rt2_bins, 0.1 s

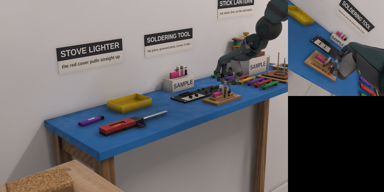R 473 176 47, 4 12 -99, 97 22 7, 4, tips 18 33 106, 18 59 108, 7 44 63. Base. Camera -535 919 391, 88 -39 -29, -41 -91 -4

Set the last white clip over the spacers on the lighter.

0 128 128 127 128 128 128 255 128 128 128 128 128 128 128 128 128 128 128 128
